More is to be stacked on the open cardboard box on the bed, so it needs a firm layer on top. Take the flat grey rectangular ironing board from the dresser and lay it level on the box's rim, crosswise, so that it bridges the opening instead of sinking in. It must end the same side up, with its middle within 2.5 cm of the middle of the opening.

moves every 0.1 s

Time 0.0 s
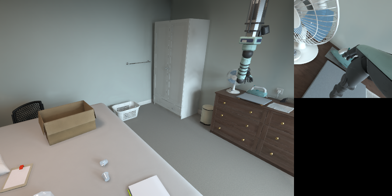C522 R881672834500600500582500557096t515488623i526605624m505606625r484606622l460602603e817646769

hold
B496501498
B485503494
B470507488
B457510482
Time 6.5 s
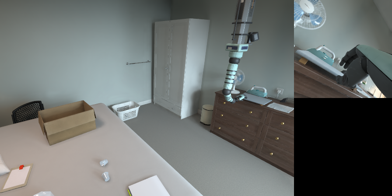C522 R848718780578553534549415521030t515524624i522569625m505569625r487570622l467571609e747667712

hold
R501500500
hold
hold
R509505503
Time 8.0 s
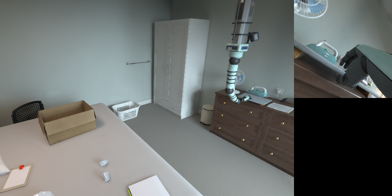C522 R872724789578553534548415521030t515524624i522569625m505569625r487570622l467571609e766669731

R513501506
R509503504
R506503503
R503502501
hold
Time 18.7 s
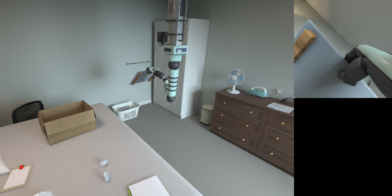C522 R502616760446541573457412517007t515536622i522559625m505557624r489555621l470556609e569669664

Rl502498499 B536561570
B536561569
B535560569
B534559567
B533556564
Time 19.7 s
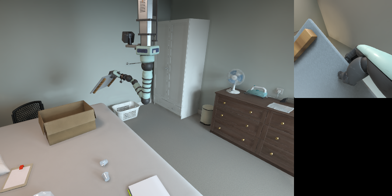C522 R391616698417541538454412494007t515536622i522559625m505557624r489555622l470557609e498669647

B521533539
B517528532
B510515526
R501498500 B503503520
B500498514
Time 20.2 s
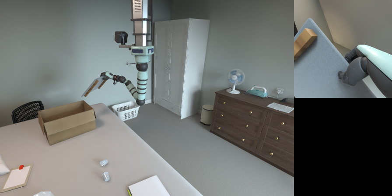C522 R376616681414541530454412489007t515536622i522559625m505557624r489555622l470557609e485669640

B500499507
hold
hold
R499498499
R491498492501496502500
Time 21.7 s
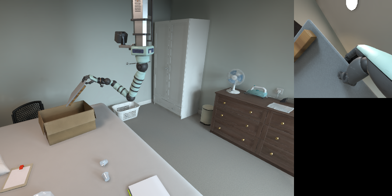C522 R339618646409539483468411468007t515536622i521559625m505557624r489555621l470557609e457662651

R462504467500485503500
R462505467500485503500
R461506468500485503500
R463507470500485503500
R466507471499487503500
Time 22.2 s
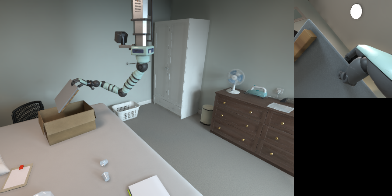C522 R318622626418538458480411460007t515536622i521559625m505557624r489555621l470557609e436650654

R471508475499492503500
R476508479500496502500
R482507484
R487506489
R493503494t498520493i499483492r500495498l502498499
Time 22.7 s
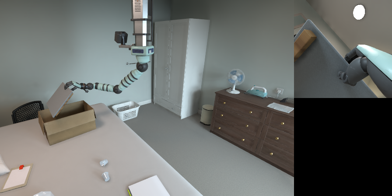C522 R305628615421538451483411458007t515536622i521559625m505557624r489555622l470557609e424640652

hold
hold
hold
R500498500498500502500r500496498l502498499
Rr500496498l502498499
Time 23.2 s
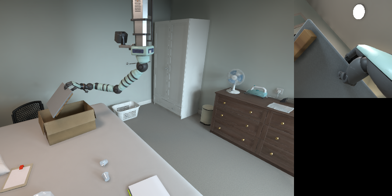C522 R305628615421537451483410459007t515536622i521559625m505557624r489555622l470557609e423640652

R499500499r500496498l502498499
R497504498499499503500l502499500
R496507498500498502500l502499500
R496509498500498502500l502498499
R498510500500498502500r500495498l502497499
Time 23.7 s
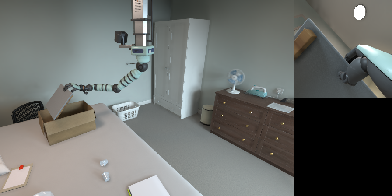C522 R304633614422537449484411458007t515536622i521559625m505557624r488556622l470558609e421637653

R501511502l502497499
R505511505499500501500t499520493l502498499
R510512507498501501500r500496498l502498499
R513515510498502500500r500497498l502499500
R515519512497502497500r500496498l502499500
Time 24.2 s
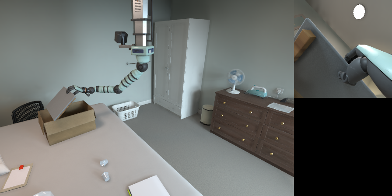C522 R308640618422538450482410460007t515536623i521558625m505557624r489555621l470556609e425640654

R516522513496502495500m500493496r500495498l502499500
R515526513496503495500m500492495r500494497l499500500
R514527512497503495500
R513527510497503494500
R511527509496503494500t500524491i499487494m500495497r500497499
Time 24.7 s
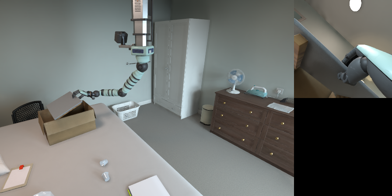C522 R316654624424543451471410466007t514533624i521555623m505554622r489553620l470556609e435650654

R509527508496503495500
R507525507497503495500t501526489m500496498r500498499
R506523505498502495500
R505520504498502496500
R504519504499501496500t502527490i500490496m500496499r500499499
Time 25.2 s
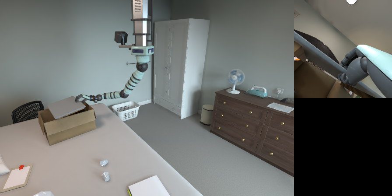C522 R320667628425545452463411474008t513532624i521554623m505555621r489553620l470556609e441653653

R503517503500501496500
R502515503
R502514501t504527490r499499500
R501510501
R500508501
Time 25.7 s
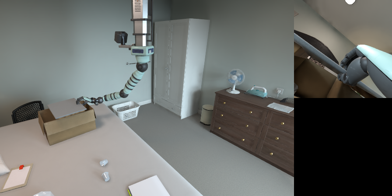C522 R321674629424544452463410476010t513532624i521556623m505558622r488556620l470556609e440653654

hold
hold
hold
R499504500503500494500t502516496i500493498m500496499r500499500
R499505500t500501500i500499500m500499500r500499500
Rt500500499i500501500m500501500r500501500
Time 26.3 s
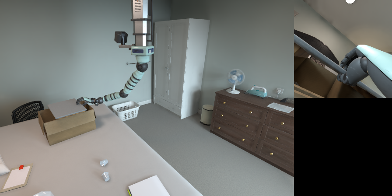C522 R322675629425545452462411476014t513528625i521556623m505558623r488556620l470556609e439652655

R499502500t500502499l500501500
Rt500502499i500501500m500501500r500502500l500502500
R501502501i500501500m500501500l499502500
R504502503t500498500i500504500m500504500r500505500l499505500
R508501505t501493500i501511501m500511501r499510501l498508501
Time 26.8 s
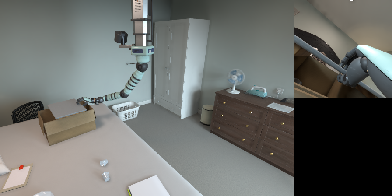C522 R322676629426548453459412474019t513528624i522561624m505562623r488560620l469559609e441653654

R513500508t501490500i501516501m500516501r499516501l497514501
R516497511t501489500i502518501m500515502l497513501
R519493513t501492500i501510501m500508501r499511501l498511500
R522488514i500503501l498508500
R521480514i500499500
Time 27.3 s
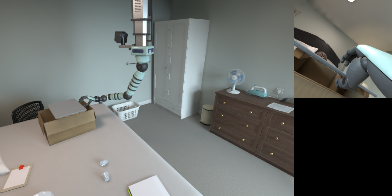C522 R331674635426549453459413474049t514516624i524580625m505579625r486578622l466576610e451659655

R518473512
R515471510
R514473508
R512476508
R510479507
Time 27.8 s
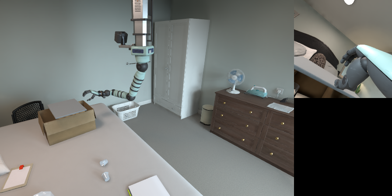C522 R341659641426549453459413474050t515514624i523579625m505579625r486579622l465580610e458662654

R508482506
R506486504
R504492502
hold
hold
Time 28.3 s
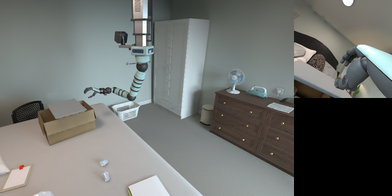C522 R344653643426549453459413474050t515514624i523579625m505579625r486579622l465580610e460662655

R500500500
hold
hold
hold
hold
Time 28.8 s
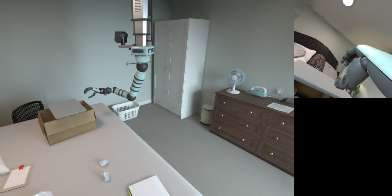C522 R344653643426549453459413474050t515514624i523579625m505579625r486579622l465580610e460662655

hold
hold
hold
hold
hold
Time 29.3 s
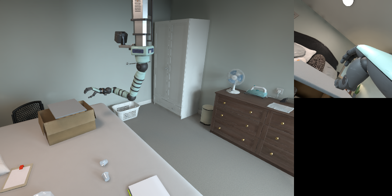C522 R344653643426549453459413474050t515514624i523579625m505579625r486579622l465580610e460662655

done
